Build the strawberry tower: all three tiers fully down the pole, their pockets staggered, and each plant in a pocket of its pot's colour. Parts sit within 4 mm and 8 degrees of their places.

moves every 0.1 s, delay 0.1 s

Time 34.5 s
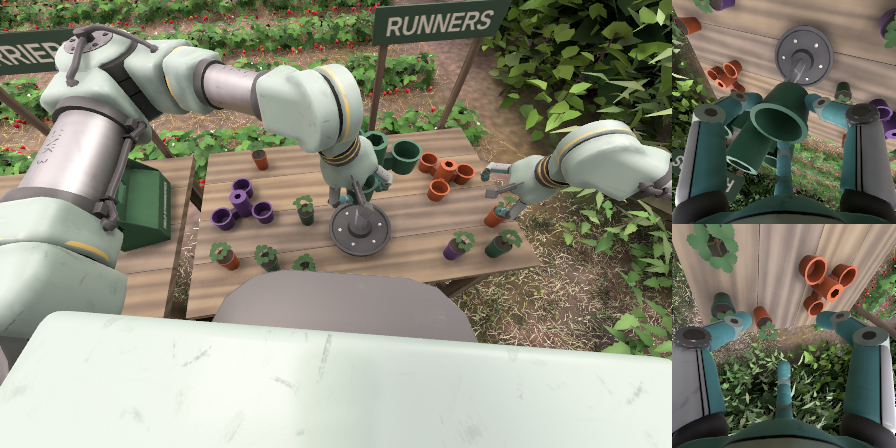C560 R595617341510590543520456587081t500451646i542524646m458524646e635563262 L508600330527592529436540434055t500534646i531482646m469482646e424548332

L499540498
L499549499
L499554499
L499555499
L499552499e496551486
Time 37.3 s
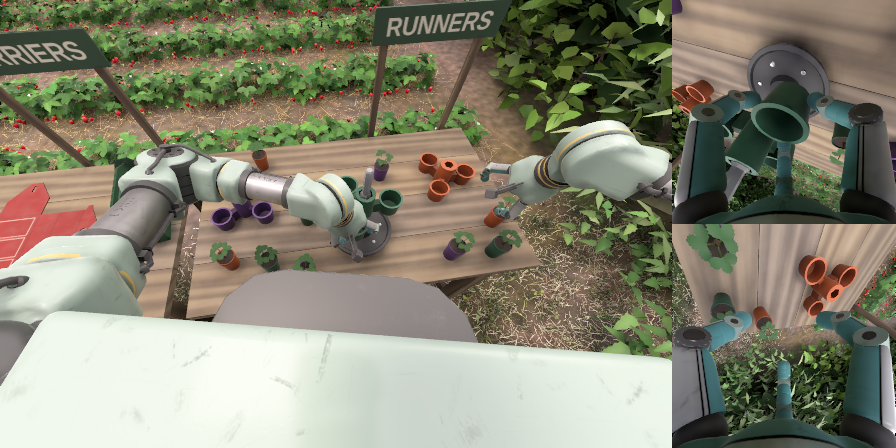C560 R595618341510590543520456588081t500451646i542524646m458524646e635563262 L508641330527592529436540435065t500540646i535480647m464479646e423584324

Lt500506500
hold
Li501499500
L498494499
L498486498
L497475498
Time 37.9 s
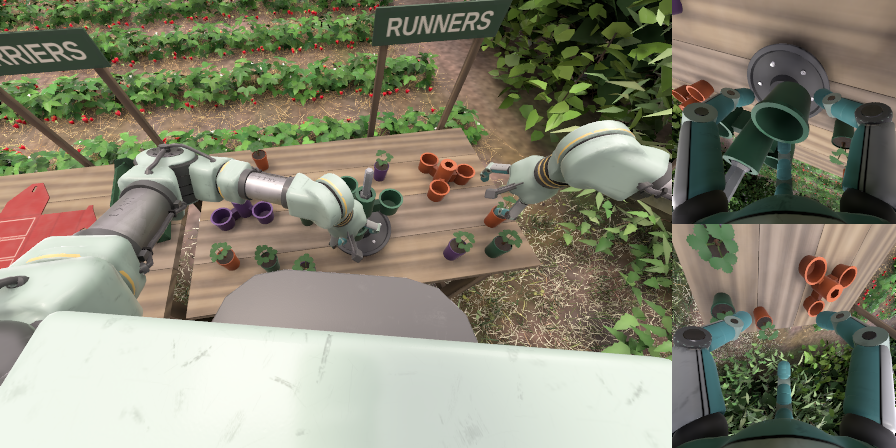C560 R595618341510590543520456587081t500451646i542524646m458524646e635563262 L508640330528592529436540435075t500546646i540477647m460477646e423583324

L497468497
L497467497
L497470497
L497478497
L498487498
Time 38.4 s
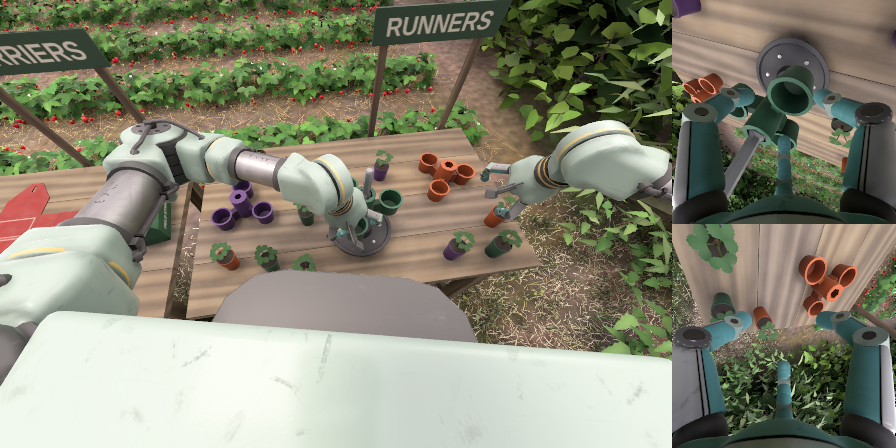C560 R595618341510590543520456587081t500451646i542524646m458524646e635563262 L507627329528592529436540435075t500546646i540477647m460477646e423573328

hold
hold
hold
L500495501t500496501i496502500m504502501
L502491504t500488501i490506500m510506501
L503489507500500499500i490506500m510506500
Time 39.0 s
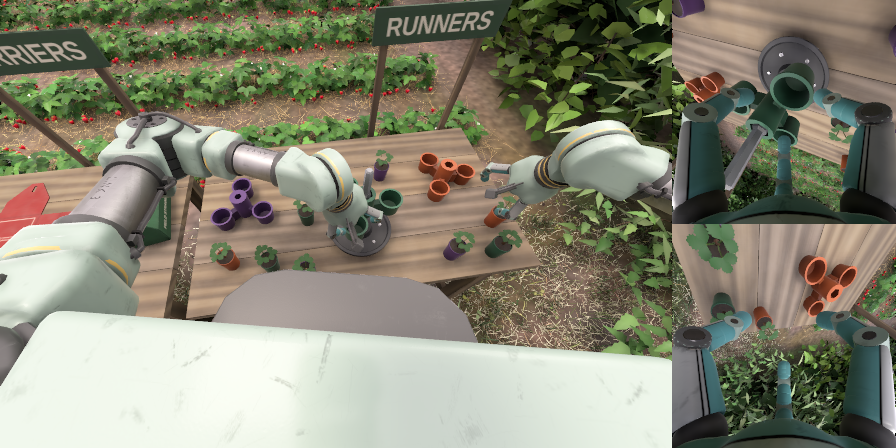C560 R595618341510590543520456587081t500451646i542524646m458524646e635563262 L507626329527592529436540435074t500545646i539477647m461478646e423572329

L503490508t500488500i489506500m511506500
L502491509501500499500t500488500i489506500m511506500
L502492510501499499500t500495499i495503499m505503499
L502493510t500485494i482511492m518510492
L502494510501499498500t500498499i498501499m502501499
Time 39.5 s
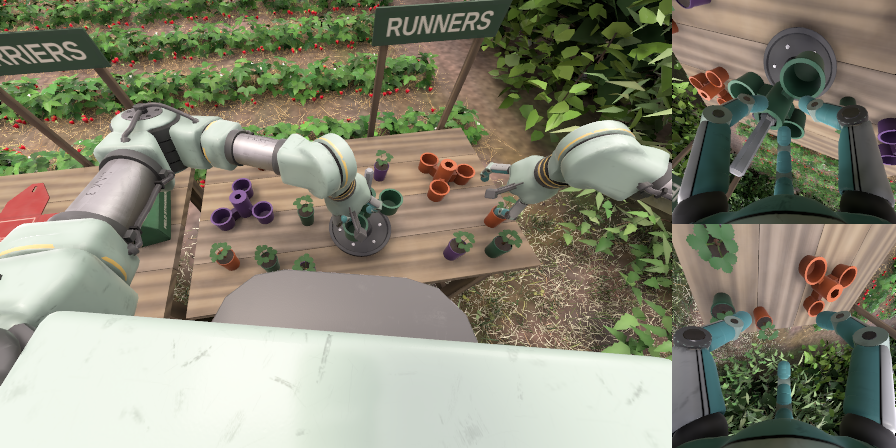C560 R595618341510590543520456587081t500451646i542524646m458524646e635563262 L509622333528591530436541435039t500527647i524486647m476486647e423569329

L502495511t500489496i487508494m514508494
L502497512502500498500t500504503i505497504m495497504
L502499512t500497499i494503498m506503498
L502501511t500505503i506496504m493496504
L501503511501499499500
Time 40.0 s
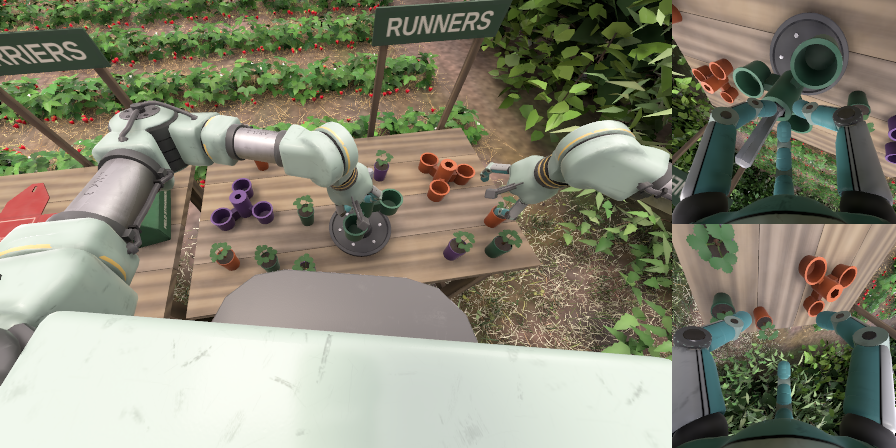C560 R595618341510590543520456587081t500451646i542524646m458524646e635563262 L510621340530590531438544435020t500520645i515491644m485491644e423569329

L501505510t500504502
L501508507
L500510505501500499500
L500512502
L499513500
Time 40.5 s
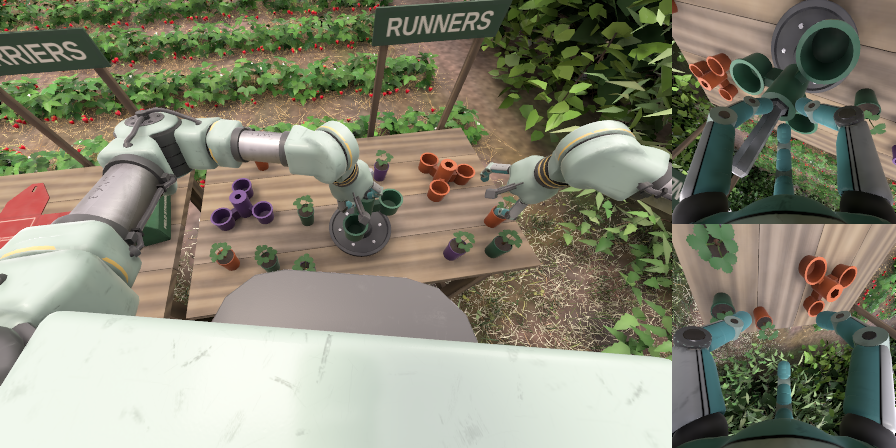C560 R595618341510590543520456587081t500451646i542524646m458524646e635563262 L511624344531589532439545435031t500524647i520488647m480488647e423572329

L499516499
L499520498i501500500
L498527498
L498532498m500503500
L499535499i501503500m500504500
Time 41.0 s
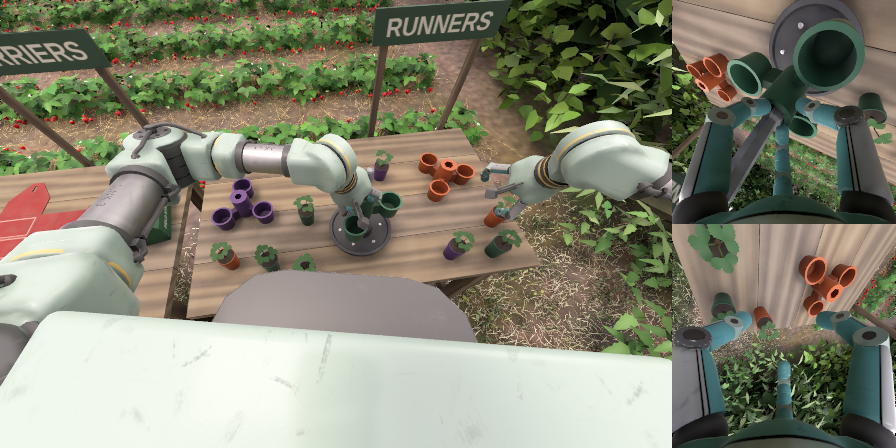C560 R595617342510590543520456587081t500451646i542524646m458524646e635563263 L512630345532588534439547436034t500524647i520485646m479485647e423578327

L499535499i501504501m500505500
L499535498i501505501m500506500
L498534497
L498529498i502504501m499506501
L498523498i502504501m499506501
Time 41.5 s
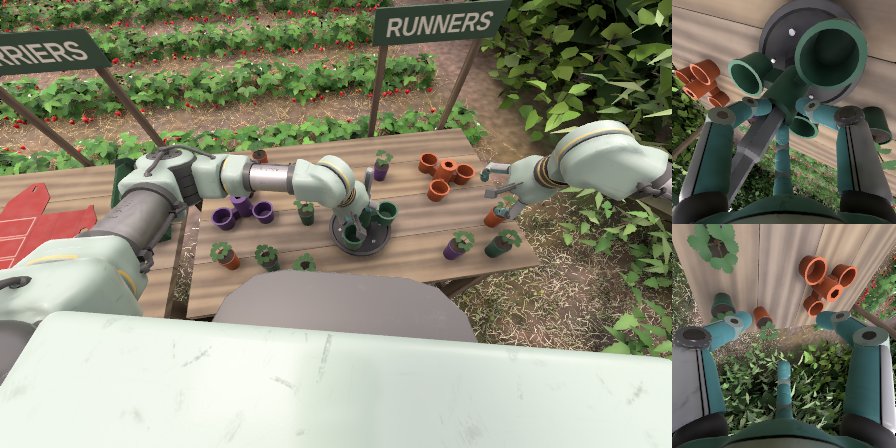C560 R595618342510590543520456587081t500451646i542524646m458524646e635564263 L512642345532588534439547436032t500524647i520487646m480486646e423586324

L498519498m499506501
L499517498i502504501
Li503503501
hold
L498509497
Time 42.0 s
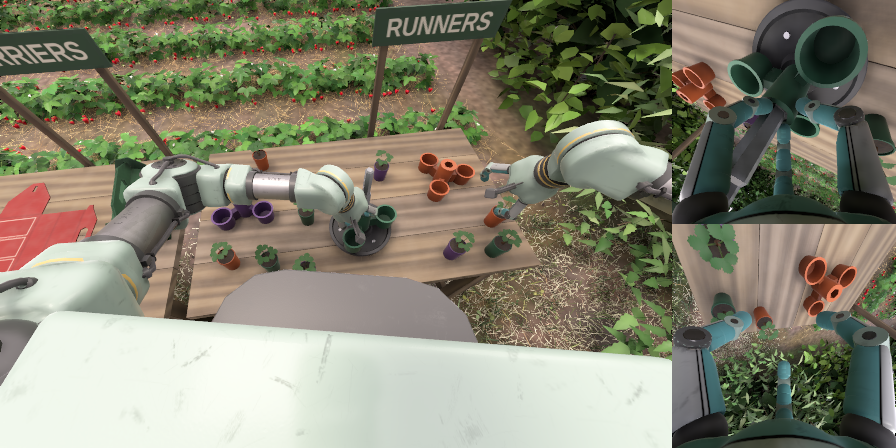C560 R595617342510590543520456587081t500451646i542524646m458524646e635564263 L512646345533588535439548436031t500524647i520488646m480488646e423589322

L498505497i503504502m498505501
L498501498
L498499498
L498499497i504503501
L498500497
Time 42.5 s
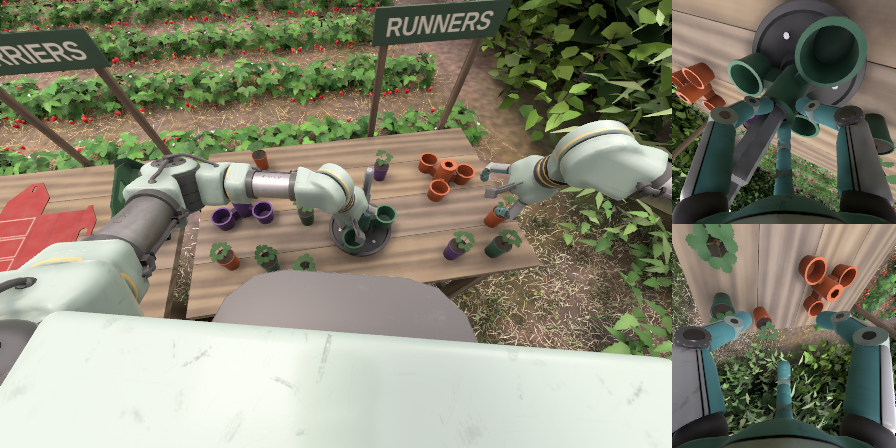C560 R595618342510590543520456588081t500451646i542524646m458524646e635563262 L511646344532589533439546436031t500524647i520489647m480490647e422588322

hold
Lm499502500
hold
L498499497t500503500i501496499m496500499
L494491492t500511500i508491499m488495499
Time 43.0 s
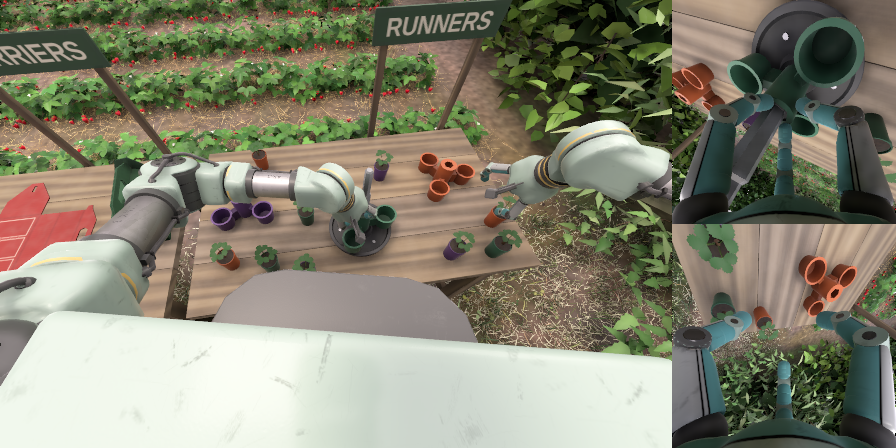C560 R595617341510590543520456587081t500451646i542524646m458524646e635563262 L511646344532589533439546435032t500524647i523491648m479490647e423588322

L488482487t500519500i515488499m478489499
L483472482t500521500i518488500m479486500
L479469480m488490500
L472472483500503500500m496495500
L465478489499506500500m500498500
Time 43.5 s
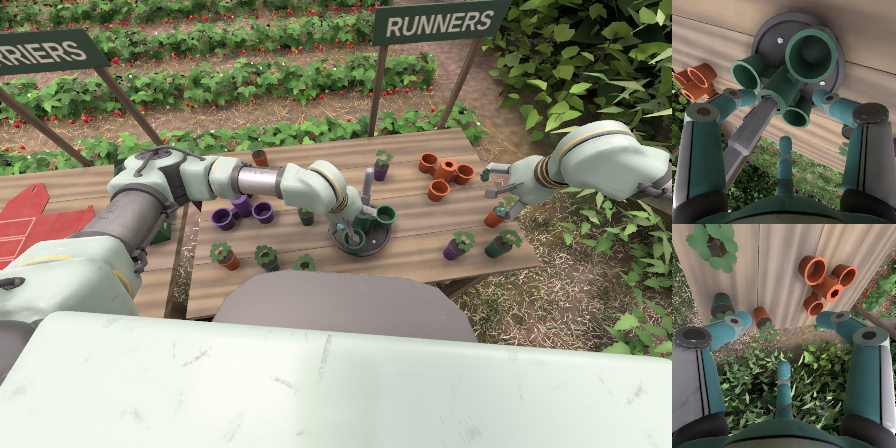C560 R595617341510590543520456588081t500451646i542524646m458524646e635563262 L506638339531589533439546435078t500547647i540477647m457477647e418584323

L452485496499510501500
L443490500499512501500
L437497504499513501500
L437502508499513501500
L440510513499512502500
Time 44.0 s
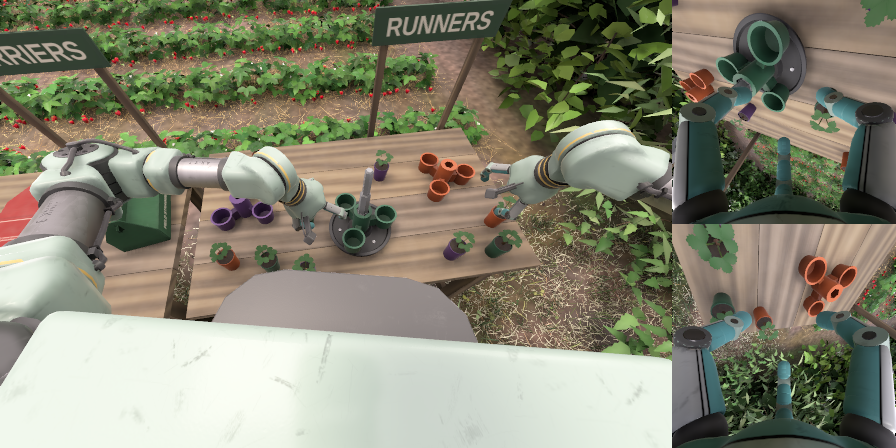C560 R595617341510590543520456588081t500451646i542524646m458524646e635563262 L482632337535590526429544446082t500549647i542476647m457475647e389575312

L443518518499512502500
L450528523499512502500
L459534526499512501500
L475535523499511501500
L489530517500508501500
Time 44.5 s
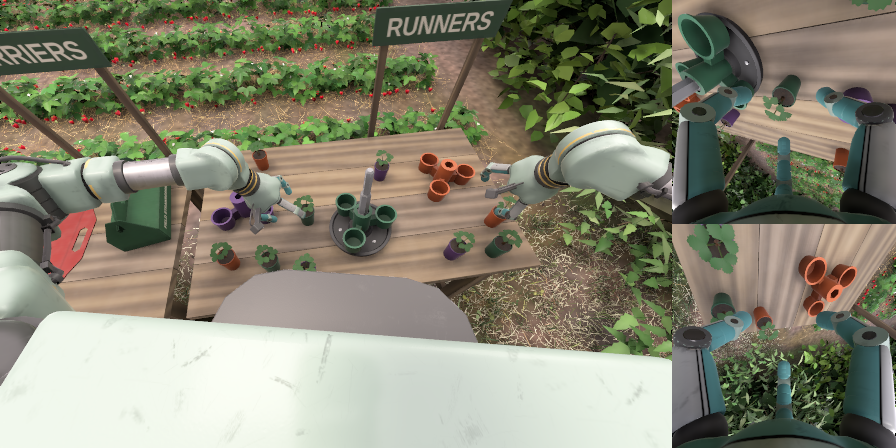C560 R595617342510590543520456587081t500451646i542524646m458524646e635563263 L461641346537591519420541457082t500549647i542476647m457475647e378573303

L498519509500505501500
hold
hold
hold
hold
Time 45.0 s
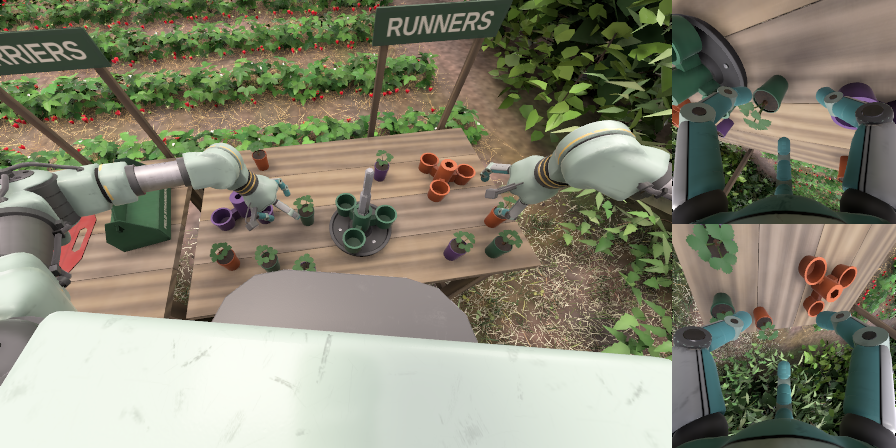C560 R595617341510590543520456587081t500451646i542524646m458524646e635563262 L458650350538591515416540464082t500549647i542476647m457475647e380576303

L505507502501500500500
L511515505
L517522506
L518523507501500501500
L516521506
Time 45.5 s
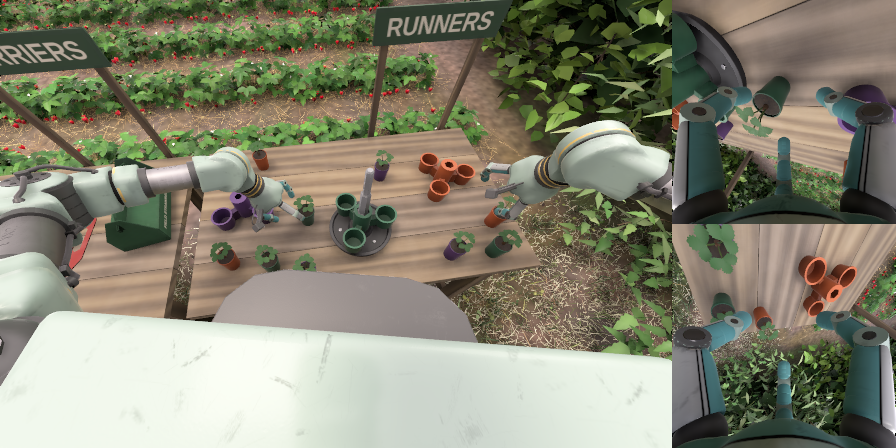C560 R595617342510590543520456588081t500451646i542524646m458524646e635563262 L463655352538591516416541464082t500549647i542476647m457475647e385581306

L513518505
L510514504
L508511502
L504507501
hold
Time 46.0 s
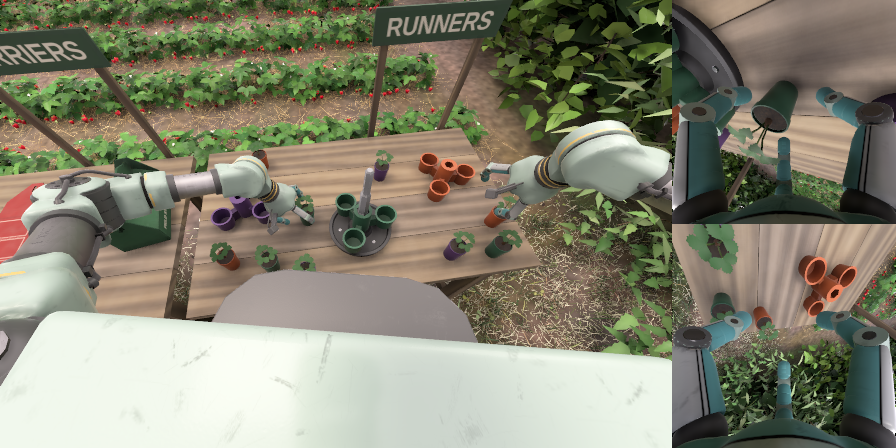C560 R595617341510590543520456587081t500451646i542524646m458524646e635563262 L468663355537592516416540464082t500549647i542476647m457475647e391586308

hold
hold
Li492504500m509505500
Li492504501m508504501
Li492504501m507504501
Li493504501m507504501
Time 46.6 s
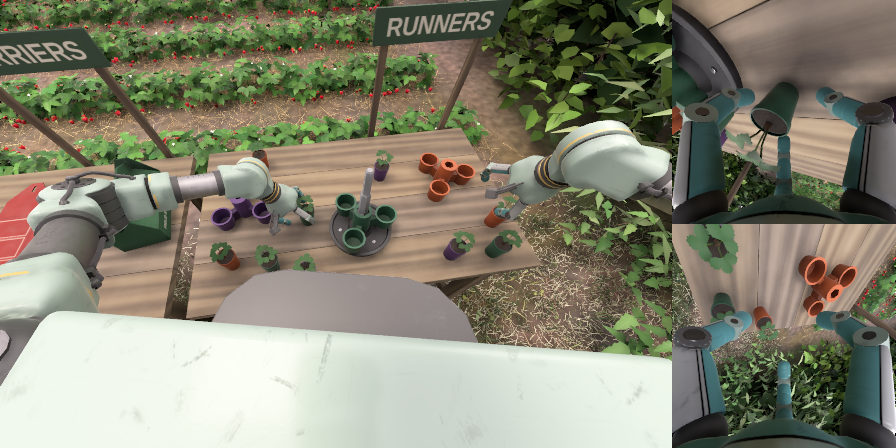C560 R595617341510590543520456587081t500451646i542524646m458524646e635563262 L468664355537592516416540464074t500549647i537478647m463478647e391586308

Li492505500m508505500
Li492505500m508505500
Li491505499m509505499
Li490505498m510505498
Lm509503498
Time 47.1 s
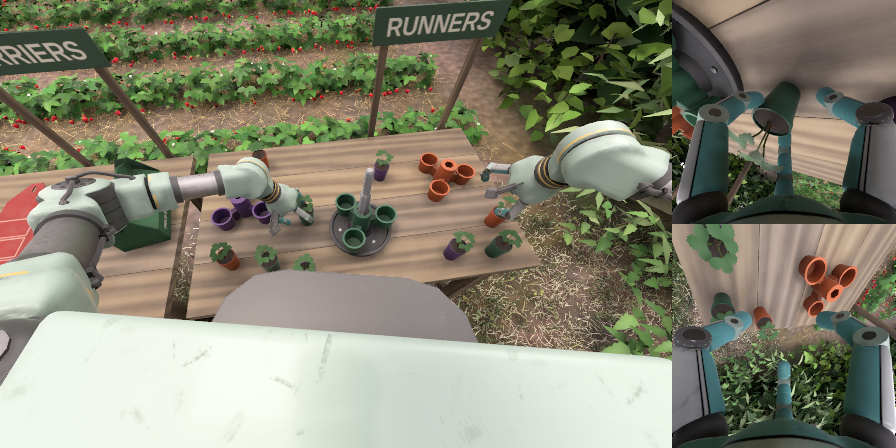C560 R595617341510590543520456587081t500451646i542524646m458524646e635563262 L468664355537591516416540464063t500549647i531484648m469484648e391586308

Li491503498
Li491502498
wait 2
L499489498
L500477499500501500500
L504463501500506499500
L509455503500511499500
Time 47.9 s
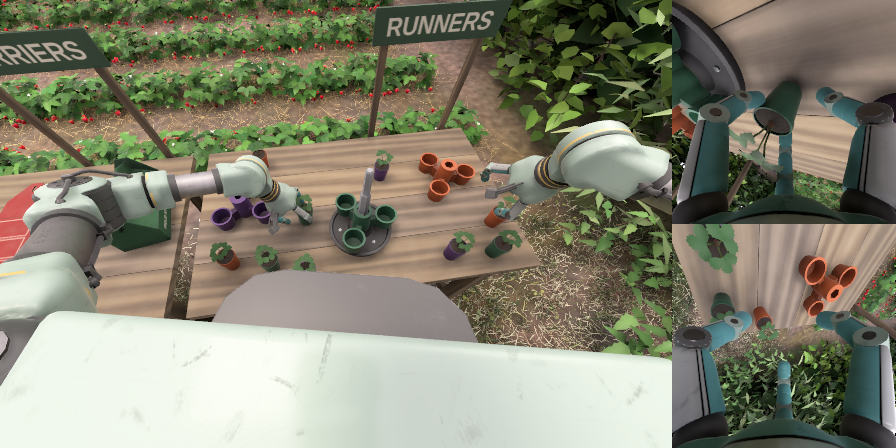C560 R595618341510590543520456588081t500451646i542524646m458524646e635563262 L468661355537592516416540464062t500549647i531485648m469485648e390584308

L519451506500516500500
L529450509500519500500
L540455511500520500500
L547464512500520500500
L553480512500520500500
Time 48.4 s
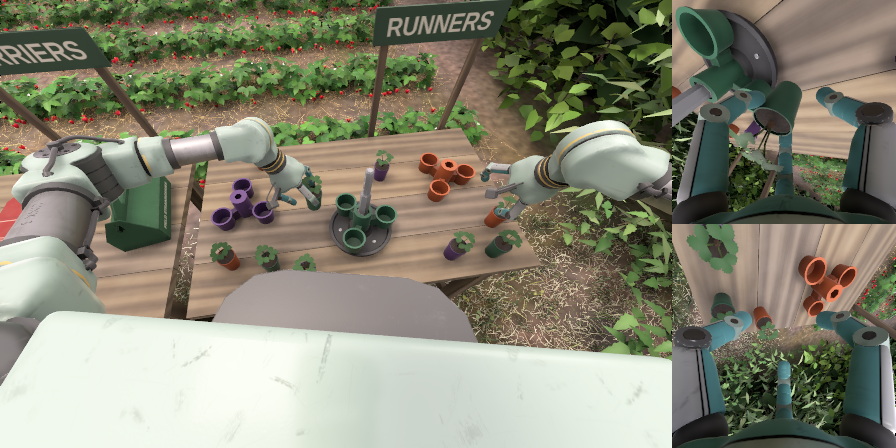C560 R595617341510590543520456587081t500451646i542524646m458524646e635563262 L480639358540591506409541488062t500549647i531485648m469485648e399572320

L553496512501520500500
L542510508501517500500
L527518504501513500500
L512515501
hold
